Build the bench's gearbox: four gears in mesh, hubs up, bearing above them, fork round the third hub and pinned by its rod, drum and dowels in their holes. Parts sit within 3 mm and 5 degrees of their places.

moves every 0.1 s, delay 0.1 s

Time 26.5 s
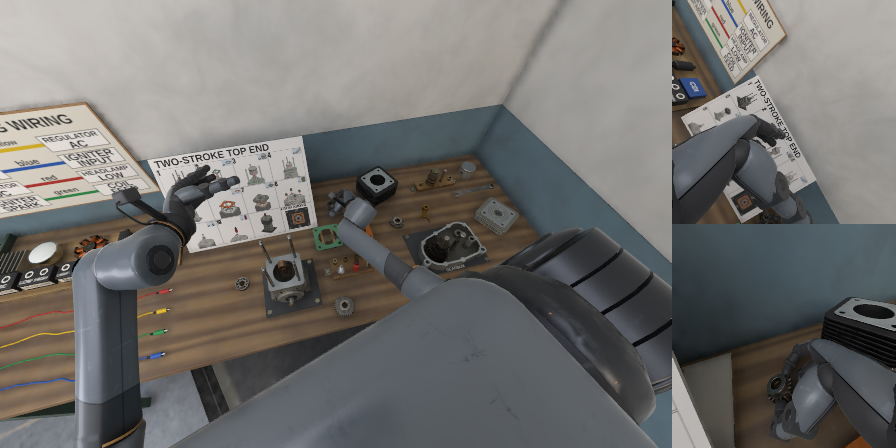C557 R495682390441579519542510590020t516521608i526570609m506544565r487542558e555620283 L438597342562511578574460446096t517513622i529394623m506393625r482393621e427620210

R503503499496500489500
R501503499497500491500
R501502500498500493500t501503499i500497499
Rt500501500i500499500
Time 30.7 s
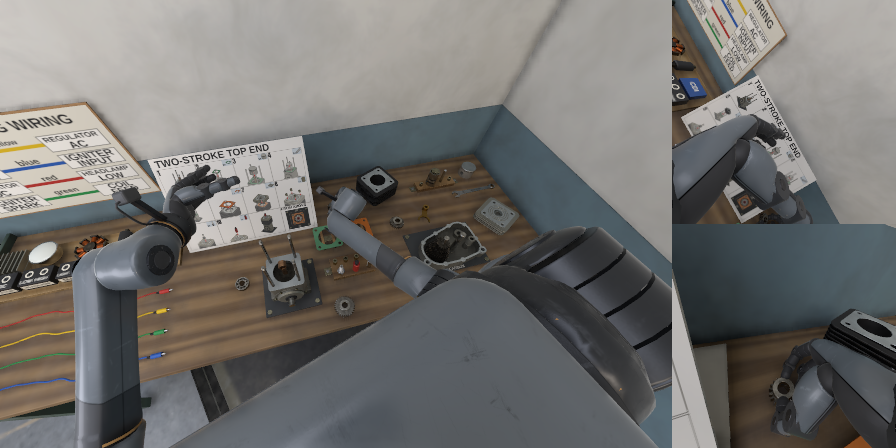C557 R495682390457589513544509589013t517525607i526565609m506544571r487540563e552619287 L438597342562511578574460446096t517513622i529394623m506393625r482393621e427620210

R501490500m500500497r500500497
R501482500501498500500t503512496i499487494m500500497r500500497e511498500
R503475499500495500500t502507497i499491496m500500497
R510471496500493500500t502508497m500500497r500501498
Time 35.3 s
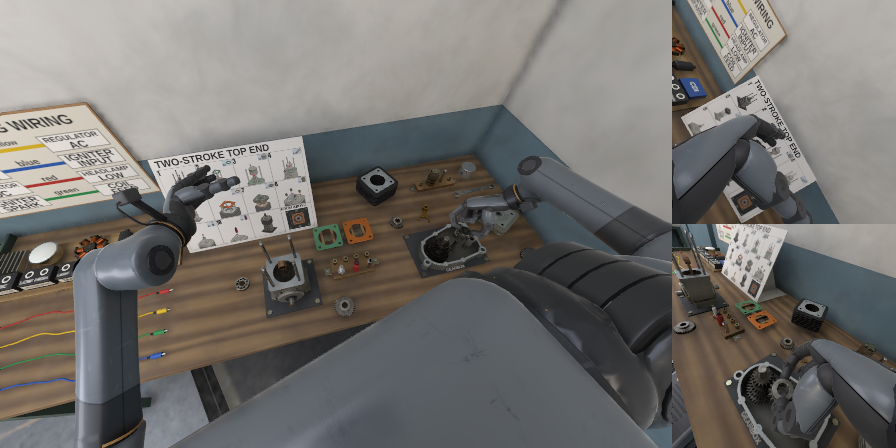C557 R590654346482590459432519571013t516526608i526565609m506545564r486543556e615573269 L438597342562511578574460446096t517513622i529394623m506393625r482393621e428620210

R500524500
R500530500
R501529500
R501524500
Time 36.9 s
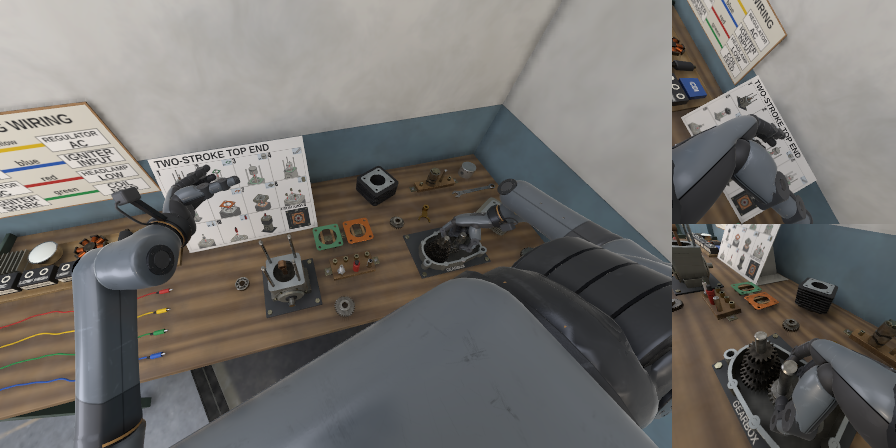C557 R590674346482590460432518571013t517526608i526565609m506545564r486543556e609584274 L438596342562511578574460446096t517513622i529394623m506393625r482393621e428620210

R500507499
hold
hold
hold
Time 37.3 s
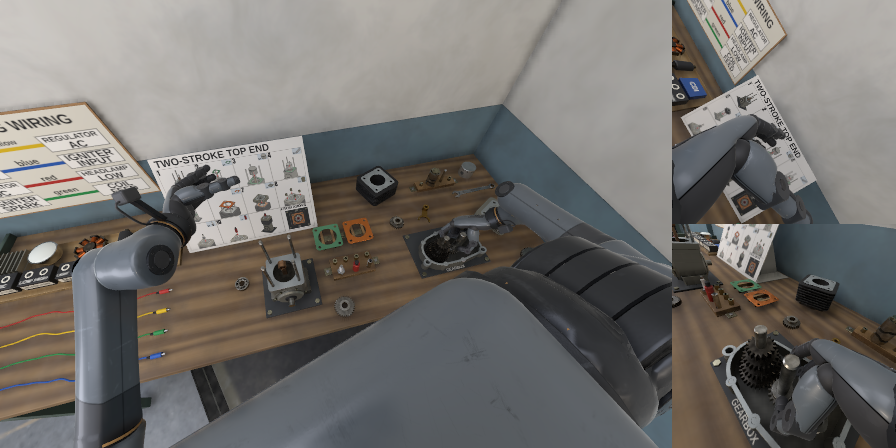C557 R590677346482590459432518571013t517526608i526565609m506545564r486543556e608585275 L438597342562511578574460446096t517513622i529394623m506393625r482393621e427620210

Rt502509496i499491496
R501499499t501500500i500499500
Rt500499500i500501500
Rt500498500i500502500
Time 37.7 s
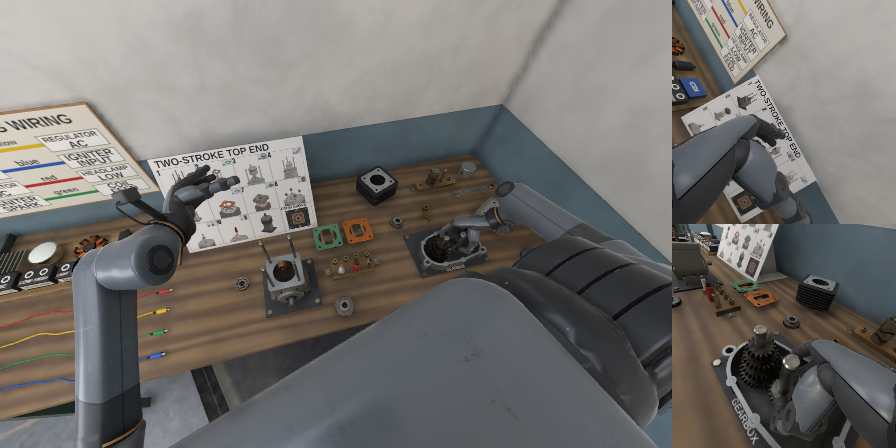C557 R590677346482590459432518571013t518526608i526566609m506545564r486543556e609585275 L438597342562511578574460446096t517513622i529394623m506393625r482393621e427620210

Rt500497500i500502500
Rt500496500i500503500
Ri501505500m500499504r500499504
Rm500499507r500499505
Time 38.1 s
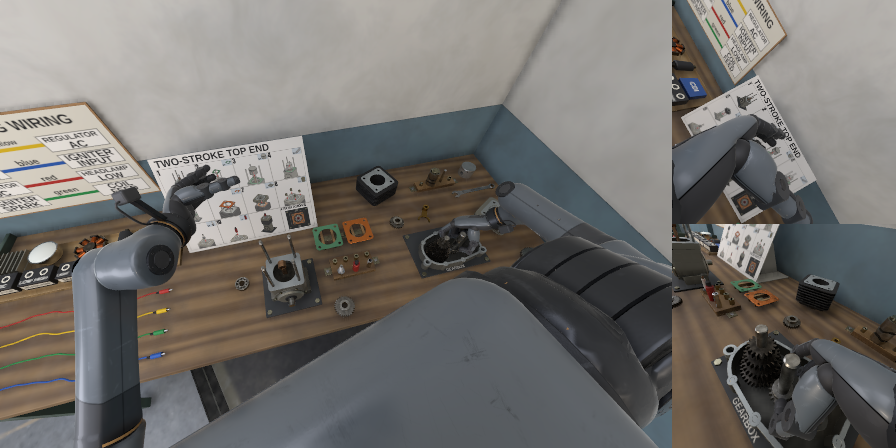C557 R591677346482590459432519571018t517522608i526569610m506545564r486543556e609585275 L438596342562511578574460446096t517513622i529394623m506393625r482393621e427620210

R499497501m500499507r500499505
R499491501t500500499i500500499m500500506r500499505
R500481500m500500504r500499505
R500470499m500500503r500499504
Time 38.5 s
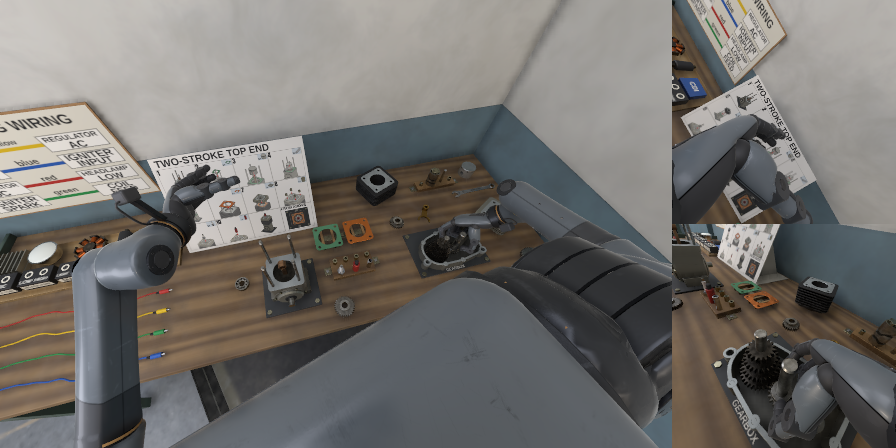C557 R590674346482590460432519571020t517521608i526572609m506544572r487541563e609584274 L438597342562511578574460446096t517513622i529394623m506393625r482393621e427620210

R499462499t500498500i500502500
R499460500500499500500
R498463501502499499500e510477492
R494471504505499498500
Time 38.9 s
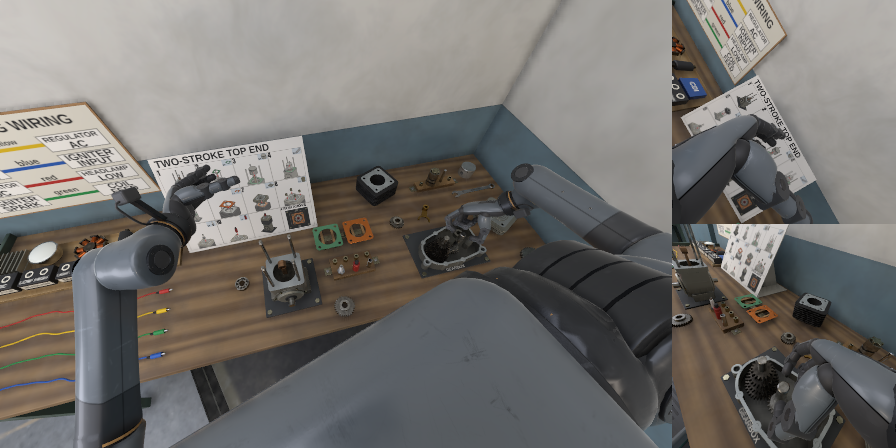C557 R590658347483590460432518571023t517519607i526573609m506543574r487540566e614576270 L438596342562511578574460446096t517513622i529394623m506393625r482393621e427620210

R490482506509499497500
R487489508511499496500
R486493509513499495500
R486496509514499495500
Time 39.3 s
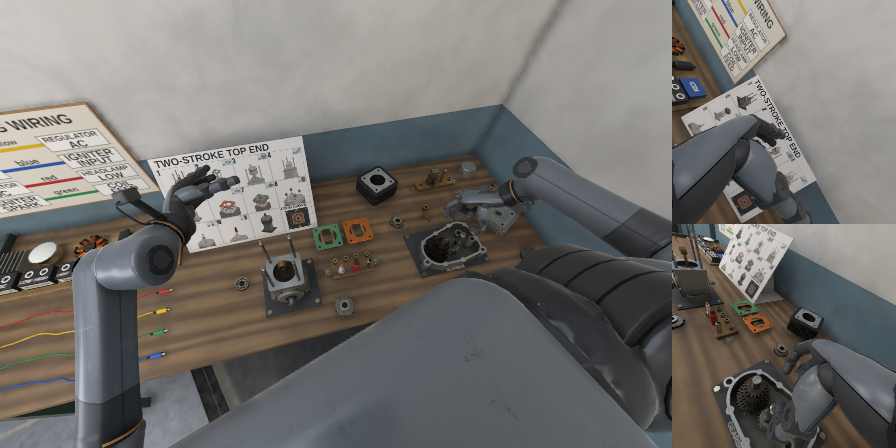C557 R586650350488596473432512572023t517519608i526574609m506543574r487540566e616570265 L438596342562511578574460446096t517513622i529394623m506393625r482393621e427620210

R485498509514499495500
R485500510514499495500
R484501511514499496500
R482502512514499496500
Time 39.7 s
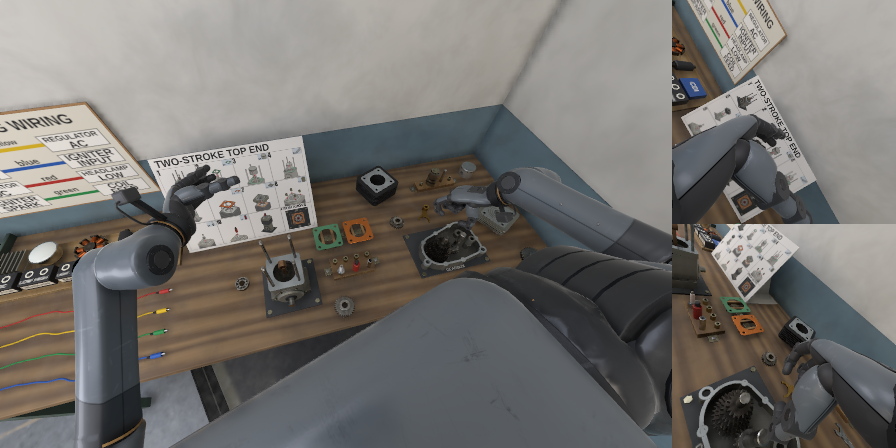C557 R580649355496600494431502573023t517519608i526574609m506543574r487540566e616570261 L438596342562511578574460446096t517513622i529394623m506393625r482393621e427620210

R479504514514499497500
R476506518512499498500
R473509521508498500500
R473513523501497502500
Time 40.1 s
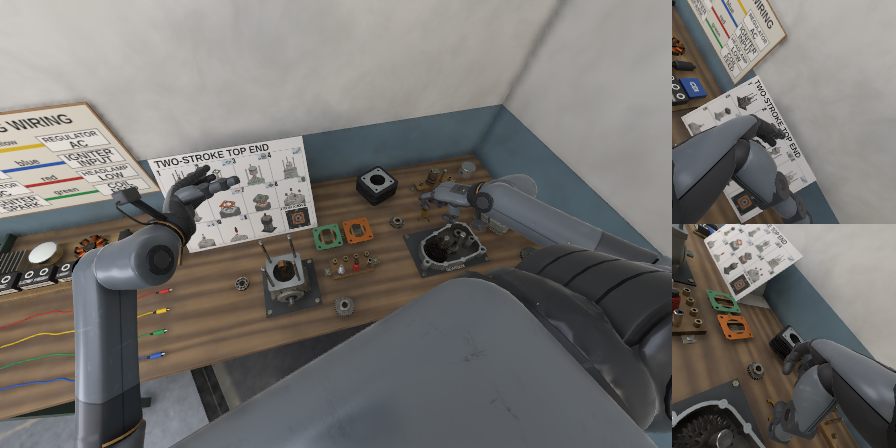C557 R570651363500599513430491571023t517519608i526574609m506543574r487540566e615575261 L438596342562511578574460446096t517513622i529394623m506393625r482393621e427620211

R475516523494497504500
R479517521489497505500
R483517518487497505500
R486518514487497504500
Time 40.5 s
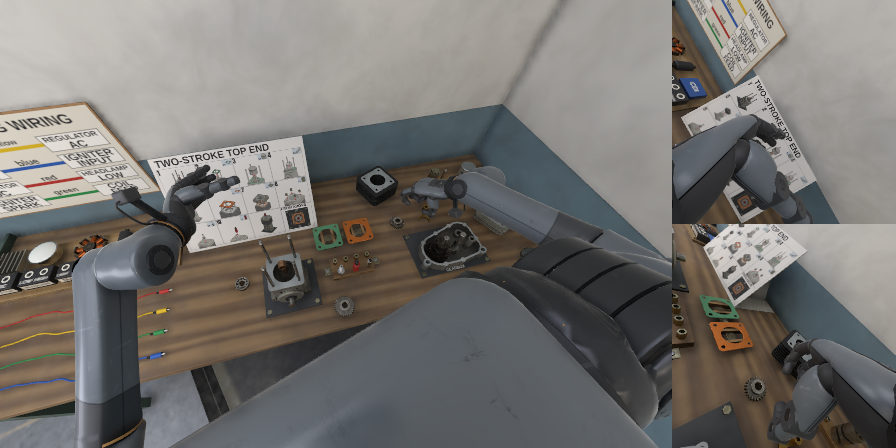C557 R559659371493600502427494568023t517519608i526574609m506543574r487540566e611581275 L438596342562511578574460446096t517513622i529394623m506393625r482393621e427620210

R488518511488497503500
R491519509489498503500
R494519507491499502500
R497516504494499501500
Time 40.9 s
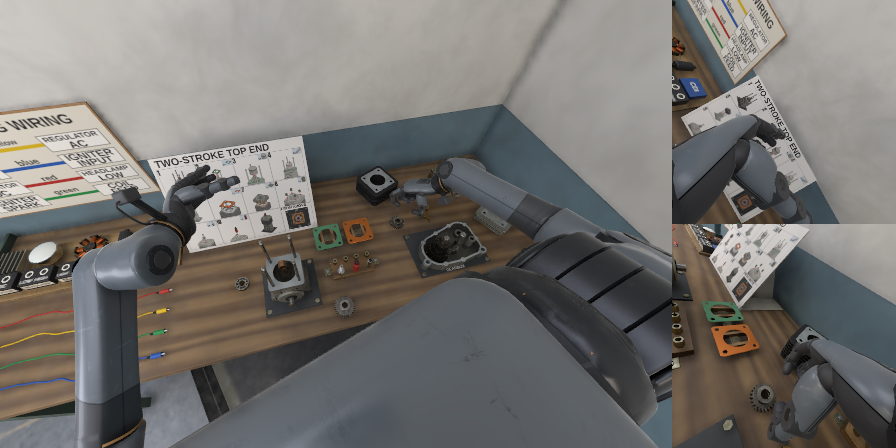C557 R555667376489598484424502565023t517519608i526574609m506543574r487540566e603587289 L438596342562511578574460446096t517513622i529394623m506393625r482393621e428620210

R498512501497499501500
R499507500
R500504500
R500501500500500500500
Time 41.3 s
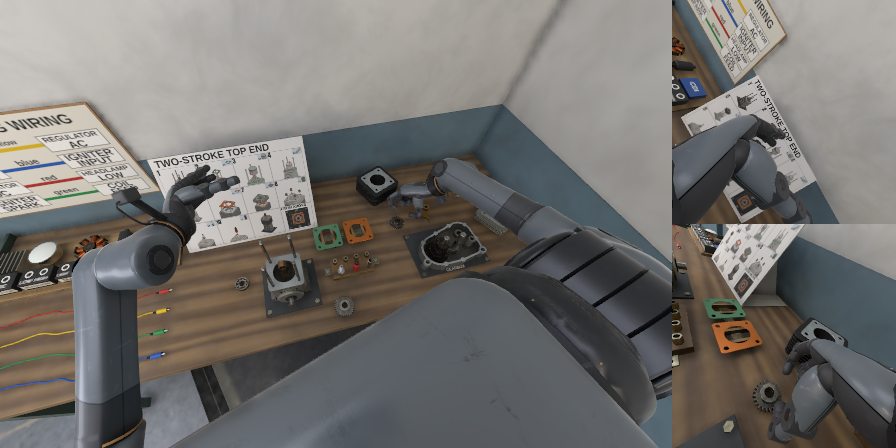C557 R554672376488597479424504564023t517519608i526574609m506543574r487540566e599590293 L438596342562511578574460446096t517513622i529394623m506393625r482393621e427620210

hold
hold
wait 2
R498505499
R495510499
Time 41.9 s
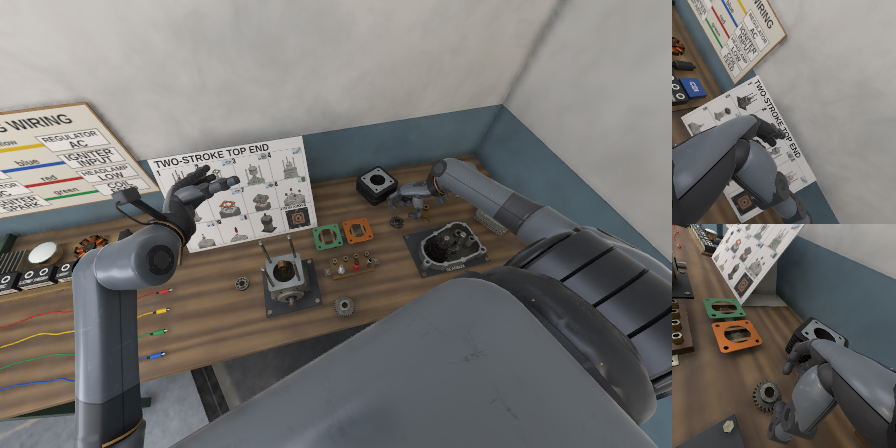C557 R554672376488597479424504564023t517519608i526574609m506543574r487540566e599590293 L438596342562511578574460446096t517513622i529394623m506393625r482393621e427620210

R495514498500499500500
R496516497
R497515496
R498511497t500503500i500498500
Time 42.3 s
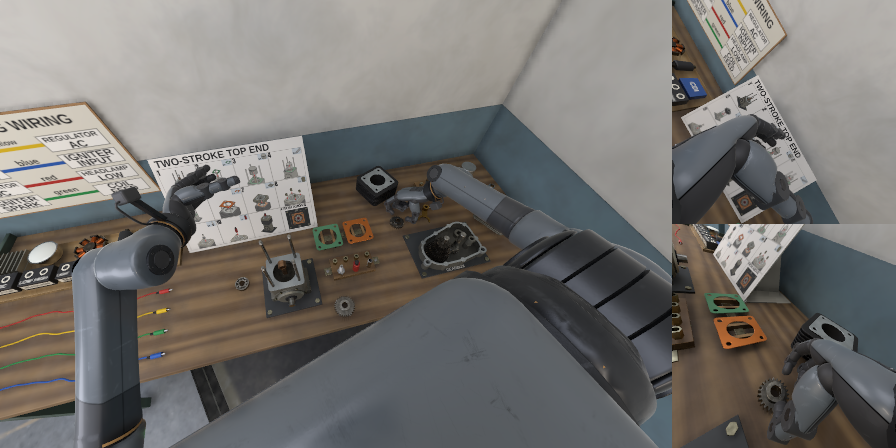C557 R552678375488597479423505564023t517519608i526574609m506543574r487540566e596593293 L438597342562511578574460446096t517513622i529394623m506393625r482393621e427620210

R499509498t500505500i500495500
R499506499
R500503499t500503500i500495500
Ri500495500
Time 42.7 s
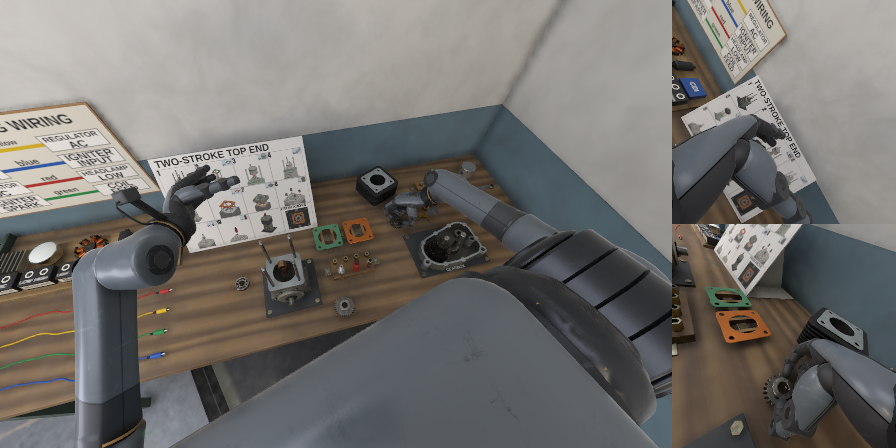C557 R551682374488597479423504564017t517523608i526570609m506543574r487540566e594595294 L438596342562511578574460446096t517513622i529394623m506393625r482393621e427620210

Rt500502500i500495500
Rt500498500i500499500
R500500500t501505498i500495497m500500499r500500499
Rt501511496i499490495m500500497r500500497
R500499500t502516495i499486493
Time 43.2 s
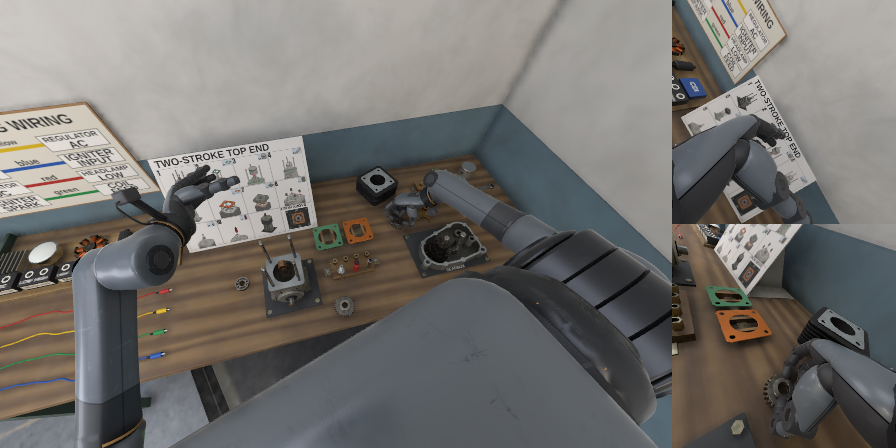C557 R551682374488597479423504564015t517524607i526566609m506543574r487540566e594595294 L438596342562511578574460446096t517513622i529394623m506393625r482393621e427620210

R500494500m500500497r500500497
R500488500t503516494i499484492m500500497r500500497
R500481499t503515494i499486493m500500497
R502475498t502510496i499489495m500500497r500500497e514485497
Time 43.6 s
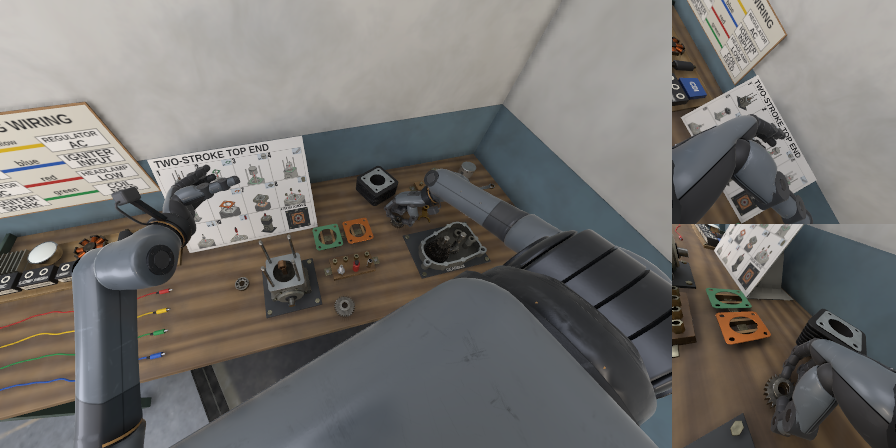C557 R551680374488597479423504564012t516526608i526565609m506544570r487540562e595594293 L438597342562511578574460446096t517513622i529394623m506393625r482393621e427620210

R506468496t502507498i500492497m500500497
R510464493t502509497i499490496m500500497r500501497
R514465490t502511496i499489495m500500497
R517468487t502513495i499487494r500501498
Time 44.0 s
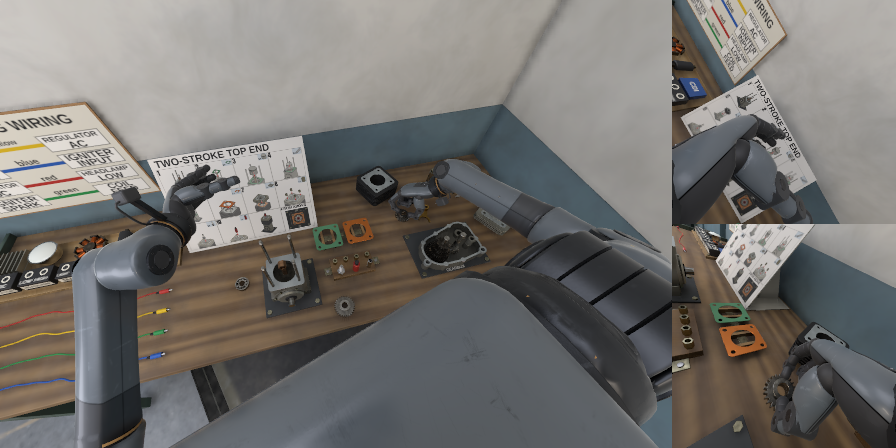C557 R554667372488597479423504564012t517526608i526565609m506544566r487541559e603587290 L438597342562511578574460446096t517513622i529394623m506393625r482393621e427620210

R521473484t503514494i499486493m500501498r500501499
R524476482t504516493i499484492r500501499
R526479480t504517492i499484491r500501499
R527483479
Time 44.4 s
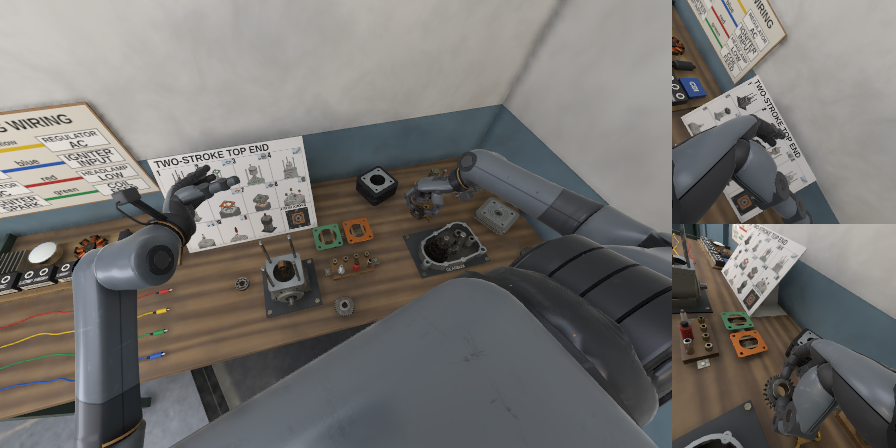C557 R563655366488597480423504564013t516526608i526565609m506544564r487542557e611577282 L438597342562511577574460446096t517513622i529394623m506393625r482393621e427620210

R530487479
R531490478
R531493477
R530496477
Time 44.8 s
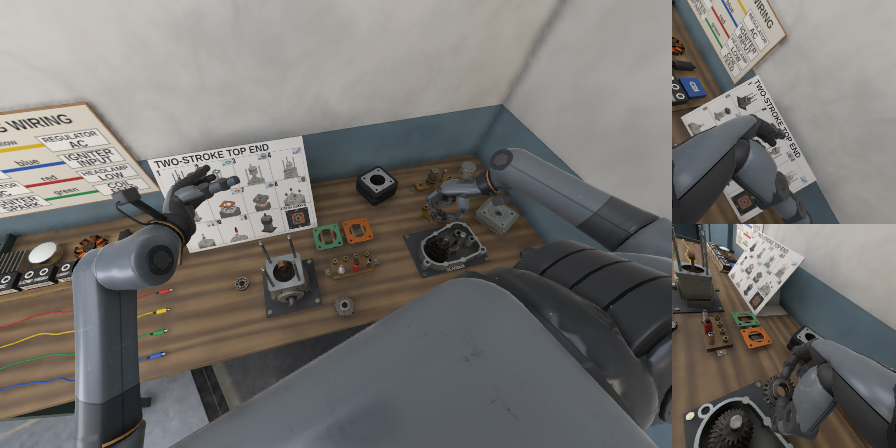C557 R576649357488597480423504564013t516526608i526565609m506545564r486543556e615572271 L438597342562511577574460446096t517513622i529394623m506393625r482393621e427620210

R527500480e503494482
R523503483
R516506489
R509507493
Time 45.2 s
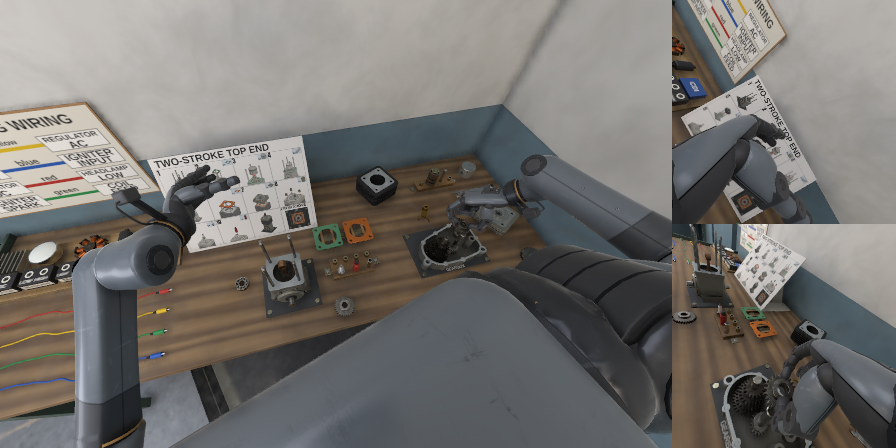C557 R588648348488597479423504564013t516526608i526565609m506545564r486543556e616570262 L438596342562511578574460446096t517513622i529394623m506393625r482393621e427620210

R504505497
R502503499
hold
R500500500500501500500
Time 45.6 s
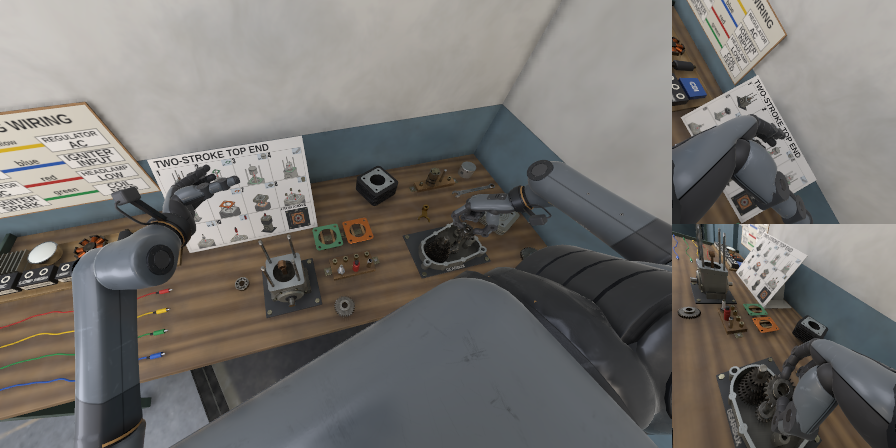C557 R591651346488597479423505564013t516526608i526565609m506545564r486543556e616571261 L438596342562511578574460446096t517513622i529394623m506393625r482393621e427620210

hold
hold
hold
R499501500499501498500
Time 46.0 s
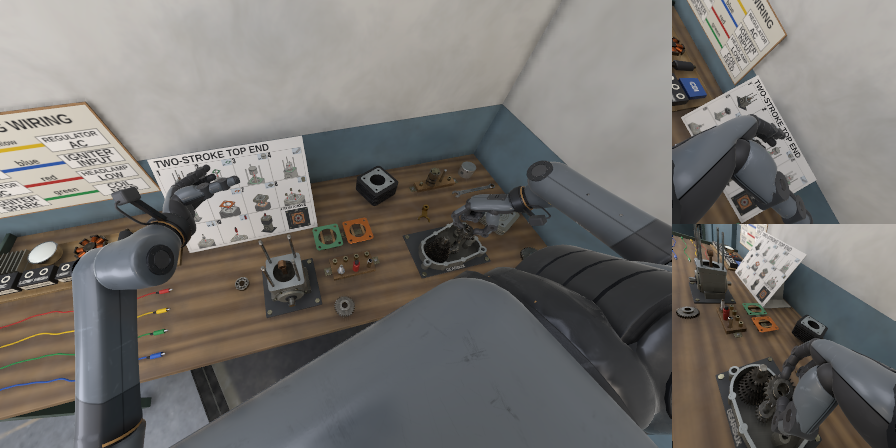C557 R591651346488597479424505565013t516526608i526565609m506545564r486543556e616571261 L438596342562511578574460446096t517513622i529394623m506393625r482393621e427620210

R499501501499503496500
R499501501498504495500
R499502501498504495500
R499504500499503496500
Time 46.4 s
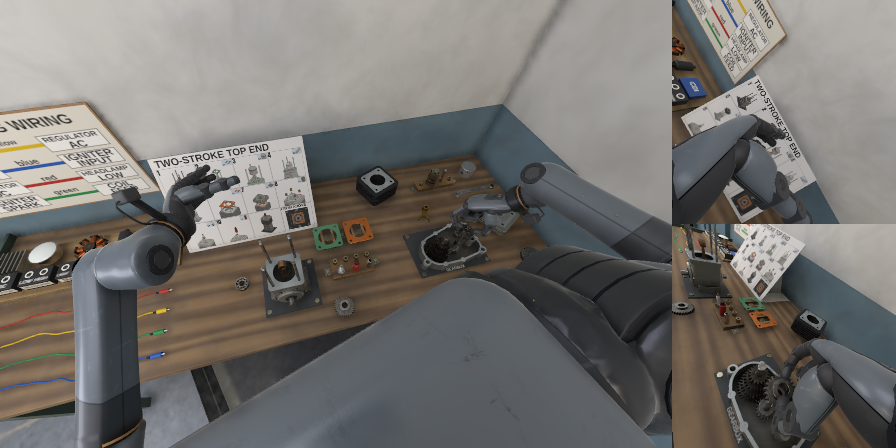C557 R590652347493597477427510568013t516526608i526565609m506545564r486543556e616570261 L438596342562511578574460446096t517513622i529394623m506393625r482393621e427620210

R500507500500501497500
R500509500
R500511500
R500517500500501500500
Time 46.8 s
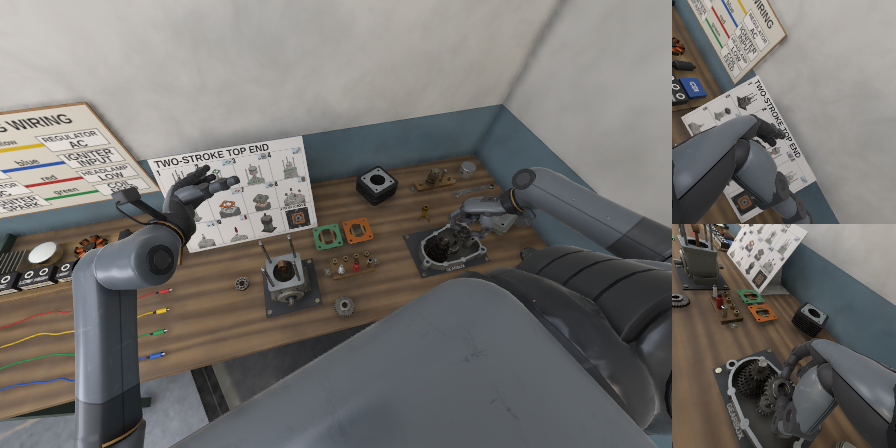C557 R590655347496597477429513569013t516526608i526565609m506545564r486543556e616569262 L438596342562511578574460446096t517513622i529394623m506393625r482393621e427620210

R500522500t505517492
R501523500500500500500e496510507
R501521500e496509507
R500516500e497507505
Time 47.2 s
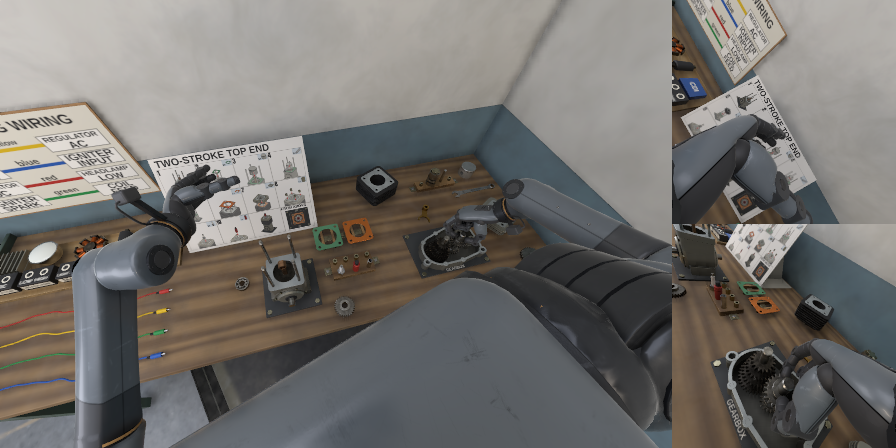C557 R591665347495597477429513569013t517526608i526565609m506545564r486543556e615574264 L438597342562511578574460446096t517513622i529394623m506393625r482393621e427620210

R500511500
R501506500
hold
R500501500
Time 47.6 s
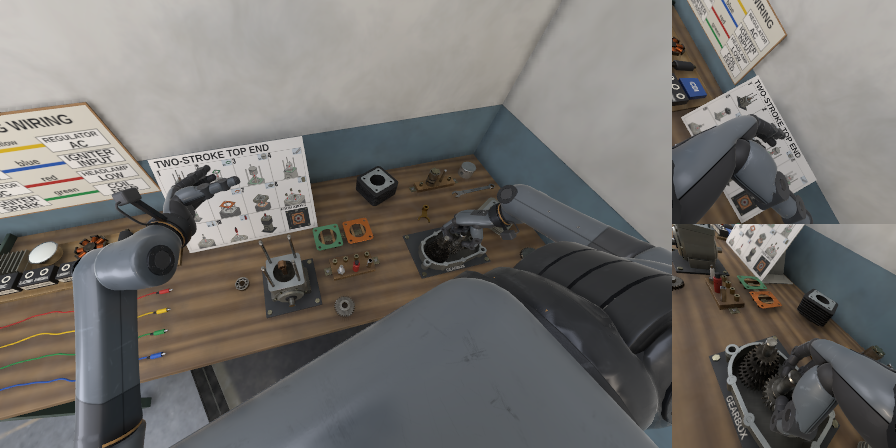C557 R591669347496597477429513569013t518526608i526565609m506545564r486543556e614576266 L438597342562511578574460446096t517513622i529394623m506393625r482393621e427620210

hold
hold
hold
hold
R500499500500496500500
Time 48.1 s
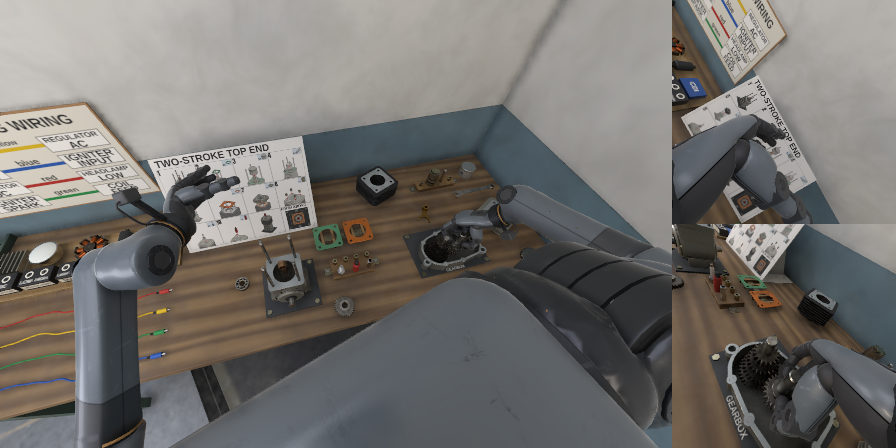C557 R591670347496597477429513569013t518526608i526565609m506545564r486543556e614577266 L438597342562511578574460446096t517513622i529394623m506393625r482393621e427620210

R500499500500493500500
R500500500
R500503500
R500505499
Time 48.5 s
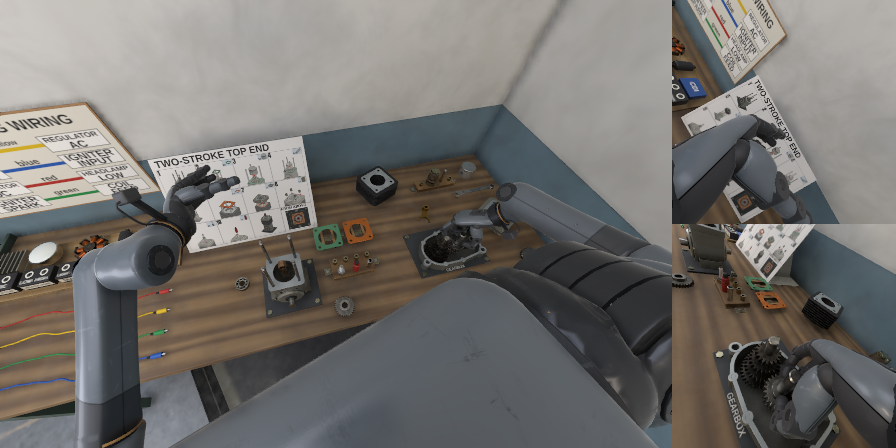C557 R591670347497597477425513564013t518526608i526565609m506545564r486543556e613577267 L438597342562511578574460446096t517513622i529394623m506393625r482393621e427620210

R500506499
R500504500
hold
hold
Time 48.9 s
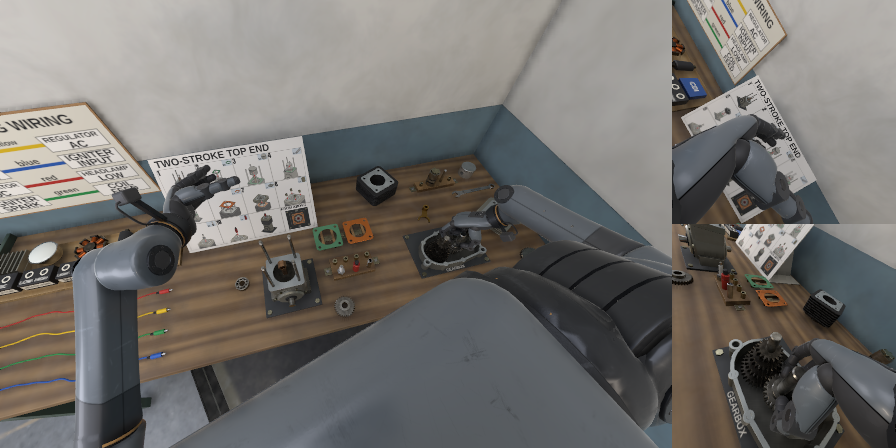C557 R590672347497597476425513565013t517526608i526565609m506545564r486543556e613578268 L438597342562511578574460446096t517513622i529394623m506393625r482393621e427620210

hold
Rt502509497i499491496
R501499500t501500500i500499500
Rt500499500i500501500
R500499499t500498500i500502500
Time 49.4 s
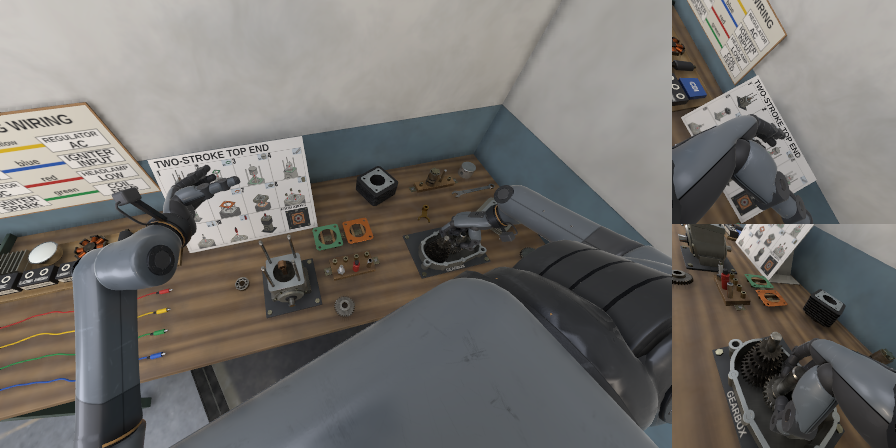C557 R591672347497597477425513565013t518525608i526565610m506545564r486543556e613578268 L438597342562511578574460446096t517513622i529394623m506393625r482393621e427620210

R500499499t499497500i500503500
Rt499497500i500503500
Rt500497500i501505500m500499504r500499504
Rt500498499m500499507r500499505
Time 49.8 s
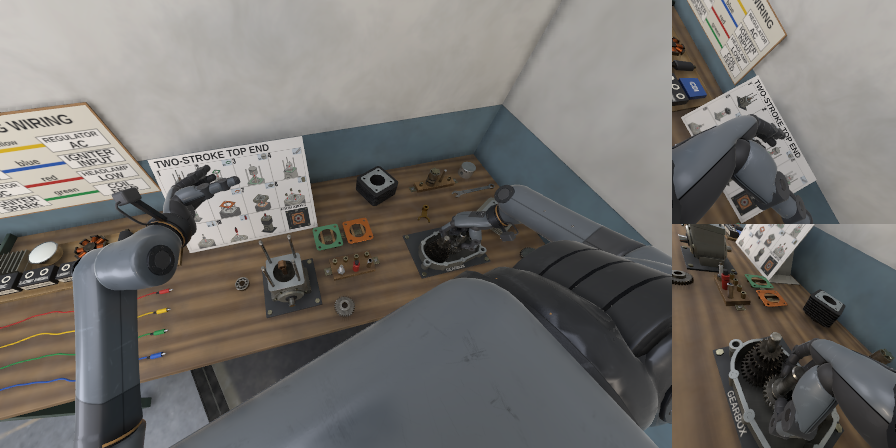C557 R591672347497597477425513565017t517523608i526568610m506545564r486543556e613578268 L438597342562511578574460446096t517513622i529394623m506393625r482393621e427620210

R500499500i500502499m500499507r500499505
R500493500m500500506r500499505
R500485500m500500504r500499505
R499475500m500501503r500499504
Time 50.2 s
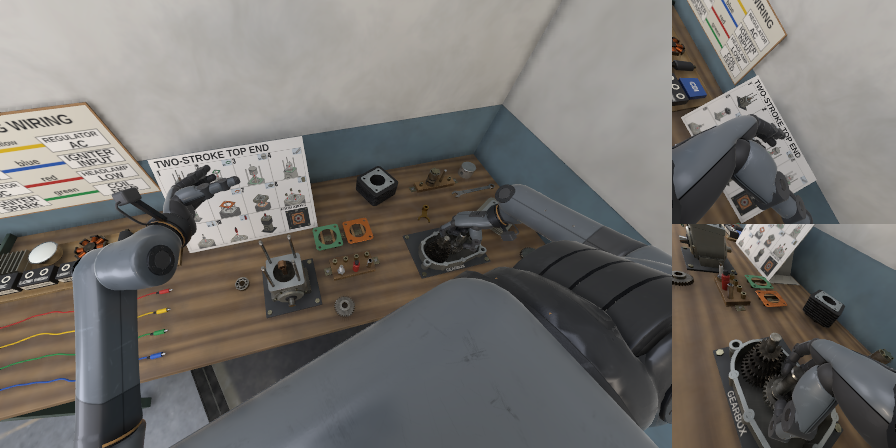C557 R591670347497597476425513565020t517521607i526572609m506543571r487541562e613578267 L438597342562511578574460446096t517513622i529394623m506393625r482393621e427620210

R499468500t500498500i500502500
R500465502500498500500m500500501r500500501
R500466503500496500500
R496472503502495499500e505484499
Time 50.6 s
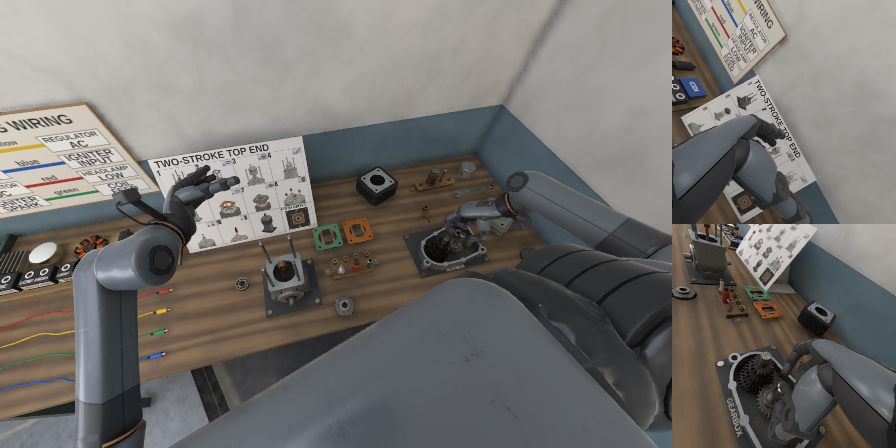C557 R591658347498597477424513564023t517519607i526573609m506544574r487540566e616571265 L438597342562511578574460446096t517513622i529394623m506393625r482393621e427620210

R490480502504493499500
R483486499505491498500
R479489496506490498500
R477493494507490498500
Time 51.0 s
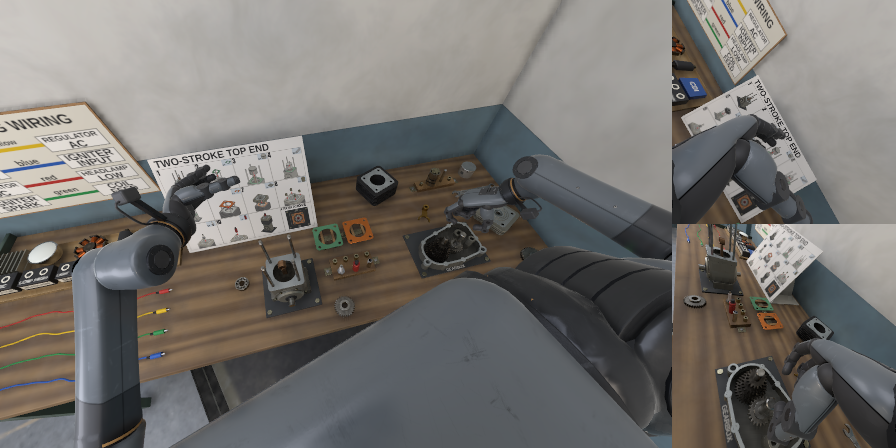C557 R587648348502598482418512556023t517519607i526574609m506544575r487540566e617566263 L438596342562511578574460446096t517513622i529394623m506393625r482393621e427620210

R476496493507490498500
R475498492507490498500
R475499491507489498500
R474500491506489499500
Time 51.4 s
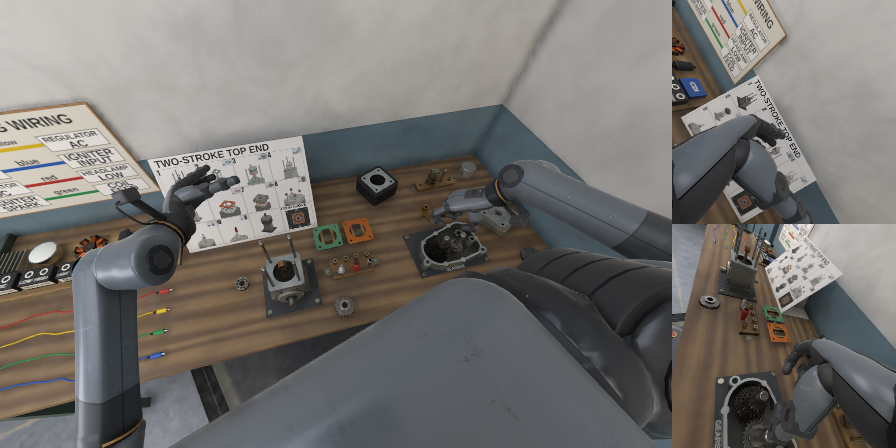C557 R577645345507600493411509544023t517519607i526574609m506544575r487540566e618565261 L438596342562511578574460446096t517513622i529394623m506393625r482393621e427620210

R473501490506488499500
R473502490505488500500e501496502
R473503490504488500500e501497505
R471503490504488500500
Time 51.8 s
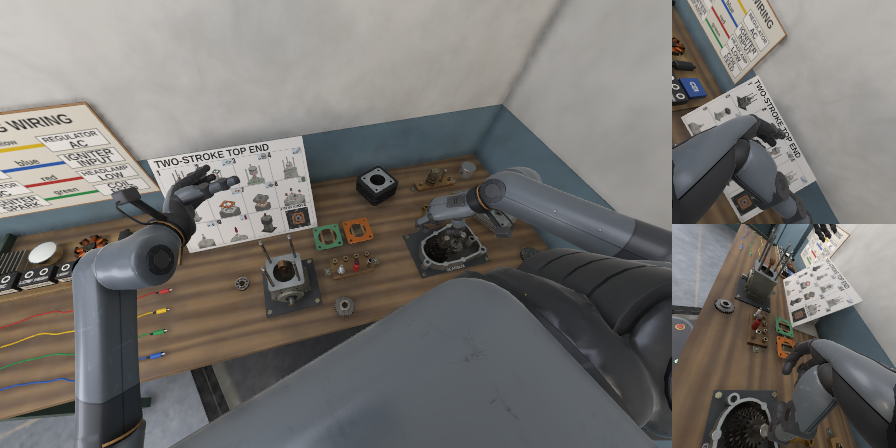C557 R565646342509600504404508529023t517519607i526574609m506544575r487540566e618564260 L438596342562511578574460446096t517513622i529394623m506393625r482393621e427620210

R470504490503487500500
R469504489501487501500
R468505489500487501500
R468506488499487501500
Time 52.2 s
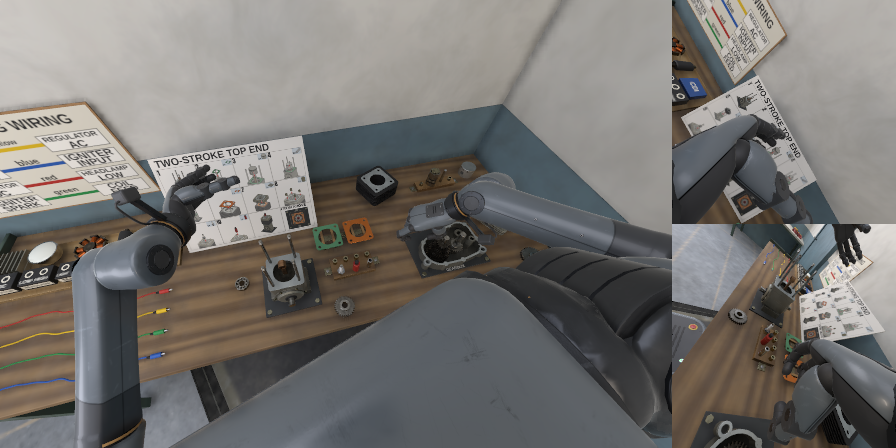C557 R552647337508599510401507510023t517519607i526574609m506544575r487540566e618565265 L438596342562511578574460446096t517513622i529394623m506393625r482393621e427620210

R467506488497487501500
R466507488495487500500
R467507488494488500500
R468508487493489499500
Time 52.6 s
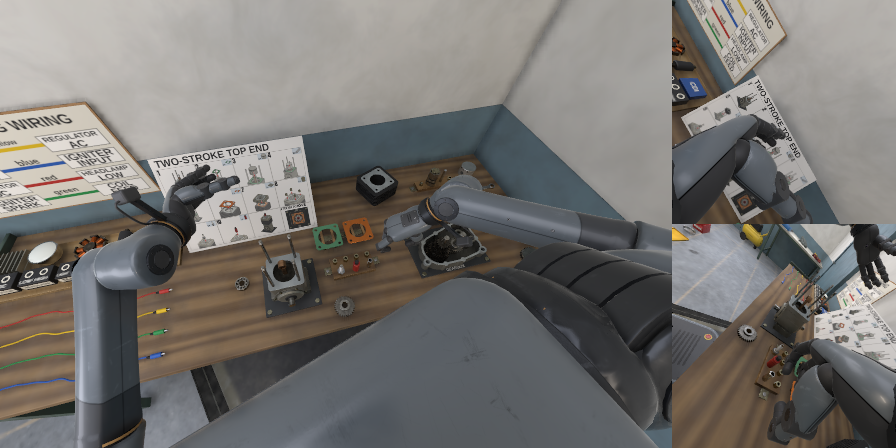C557 R537650332505600507401506490023t517519607i526574609m506544575r487540566e616567275 L438596342562511578574460446096t517513622i529394623m506393625r482393621e427620210

R469508486492489499500
R469508486491489499500
R470509486490490498500
R471511485490491497500
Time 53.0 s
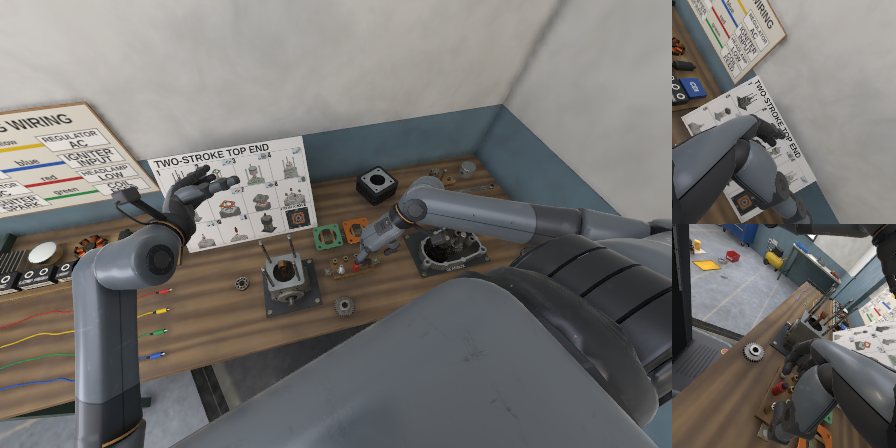C557 R523654325507600496404506472023t517519607i526574609m506544575r487540566e610575288 L438596342562511578574460446096t517513622i529394623m506393625r482393621e427620210

R471512484491491497500
R473512483491491496500
R475513482491491495500
R477516481492491495500
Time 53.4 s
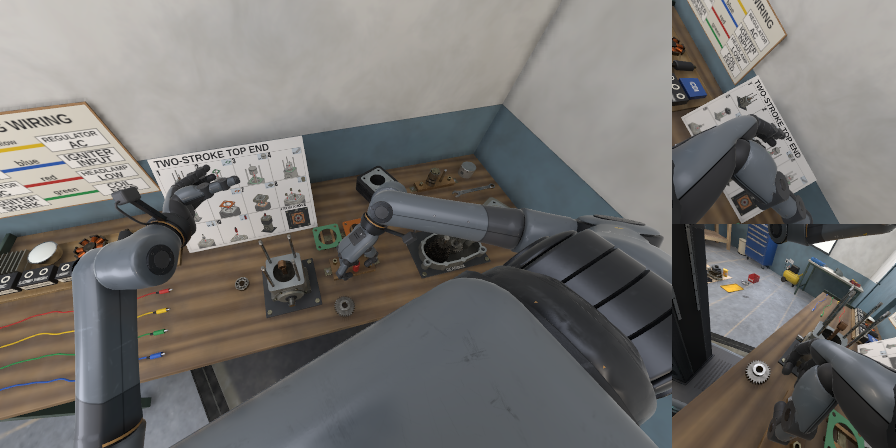C557 R511659318514598484409506458023t517519607i526574609m506544575r487540566e599586297 L438596342562511578574460446096t517513622i529394623m506393625r482393621e428620210

R479519479492492496500
R485520480494493496500
R491519483496494497500
R496515487497496499500
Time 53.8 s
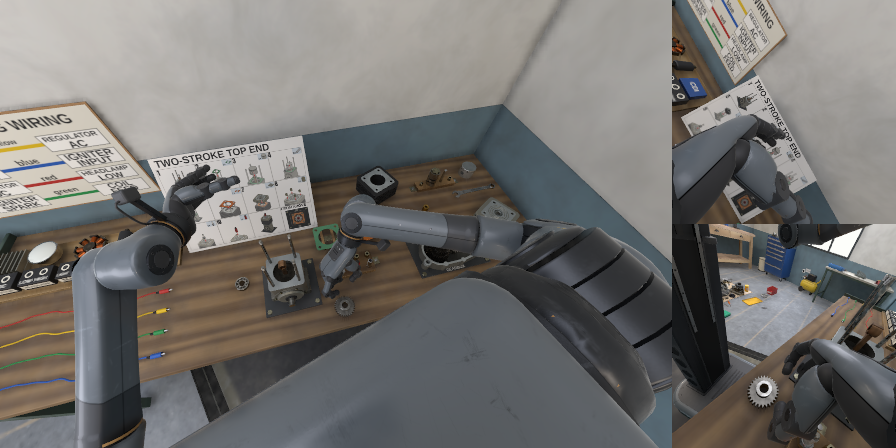C557 R503667309524594475416507446023t517519607i526574609m506544575r487540566e588596302 L438596342562511578574460446096t517513622i529394623m506393625r482393621e428620210

R500510492499498499500
R501506496500499500500
R501504498
hold
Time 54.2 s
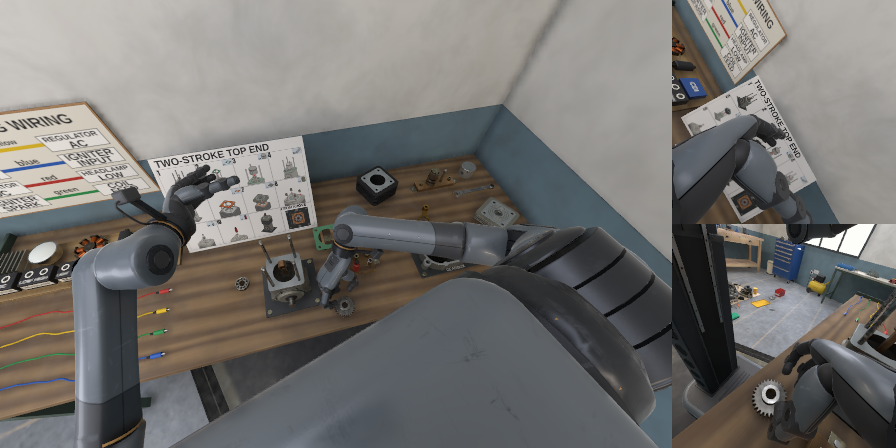C557 R502672305527593474419507442023t517519607i526574609m506544575r487540566e585599301 L438596342562511578574460446096t517513622i529394623m506393625r482393621e427620210

hold
hold
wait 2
R500505498500501500500
R500510496500502499500
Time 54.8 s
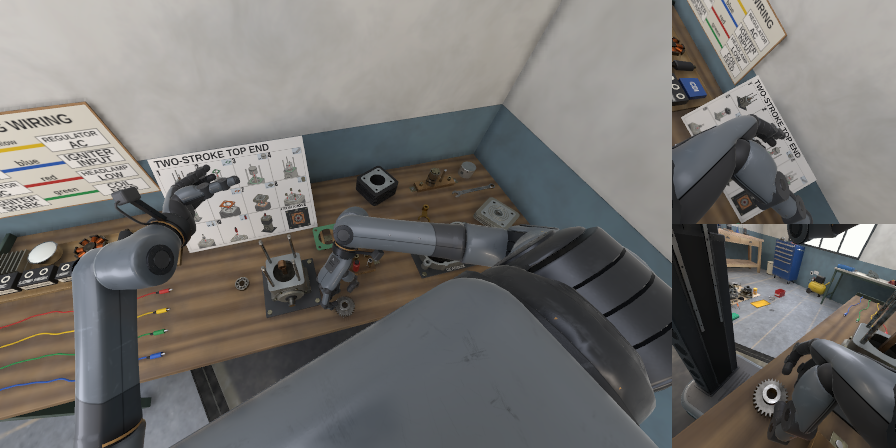C557 R502673305526593474418507443023t517519607i526574609m506544575r487540566e585599301 L438596342562511578574460446096t517513622i529394623m506393625r482393621e427620210

R501514495500503500500
R502515496500503500500
R503514496
R503511497t500503500i500497500
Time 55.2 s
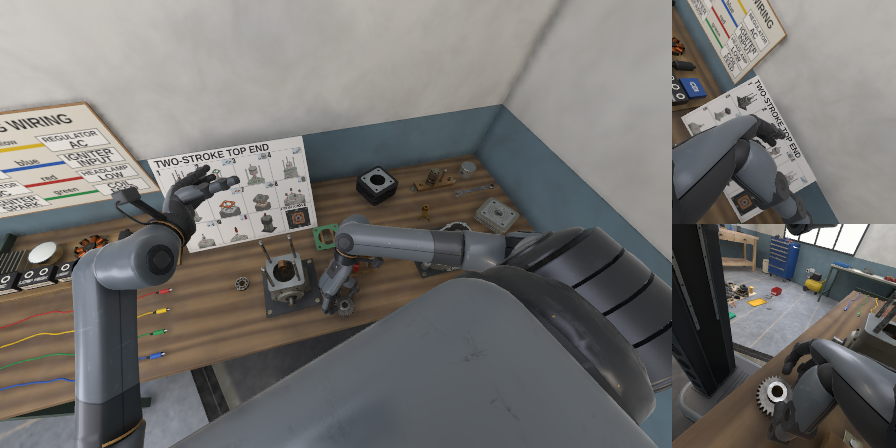C557 R503679303526593472416507446023t517519607i526574609m506544575r487540566e585600299 L438596342562511578574460446096t517513622i529394623m506393625r482393621e427620210

R503508497t500505500i499495500
R501505498
R500503499t500503500i499495500
Ri499495500
